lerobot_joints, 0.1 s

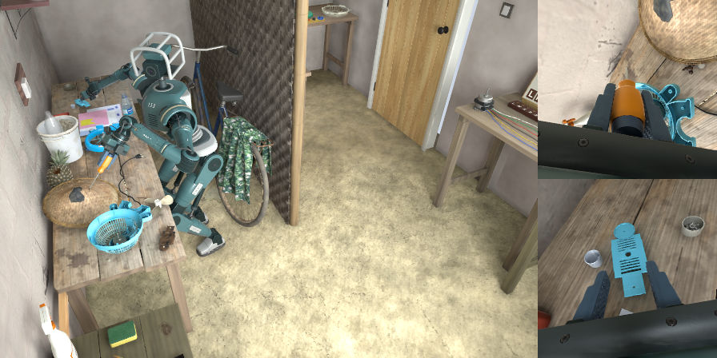R joints 84 94 -114 61 44 -30 -100, 309 -876 74, 27 -76 -59, -94 -33 0, 46. L joints 77 76 -47 131 67 -92 149, 446 332 308, 71 12 -69, -68 -14 -72, 30. Torso joints 255. Base. Camera 605 1932 1349, -42 -67 -62, -84 53 -1
{"right_j1.pos": 84.0, "right_j2.pos": 94.0, "right_j3.pos": -114.1, "right_j4.pos": 61.1, "right_j5.pos": 44.2, "right_j6.pos": -30.5, "right_j7.pos": -100.1, "right_grip.pos": 42, "left_j1.pos": 76.6, "left_j2.pos": 76.1, "left_j3.pos": -46.9, "left_j4.pos": 131.4, "left_j5.pos": 66.6, "left_j6.pos": -92.2, "left_j7.pos": 148.7, "left_grip.pos": 27, "t1.pos": 255.2, "forward.pos": 0.0, "left.pos": 0.0, "turn_left.pos": 0.0}

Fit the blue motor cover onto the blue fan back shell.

{"right_j1.pos": 81.6, "right_j2.pos": 91.2, "right_j3.pos": -116.6, "right_j4.pos": 57.3, "right_j5.pos": 45.0, "right_j6.pos": -27.0, "right_j7.pos": -96.9, "right_grip.pos": 42, "left_j1.pos": 76.6, "left_j2.pos": 76.1, "left_j3.pos": -46.9, "left_j4.pos": 131.4, "left_j5.pos": 66.6, "left_j6.pos": -92.2, "left_j7.pos": 148.7, "left_grip.pos": 0, "t1.pos": 255.1, "forward.pos": 0.0, "left.pos": 0.3, "turn_left.pos": 0.0}
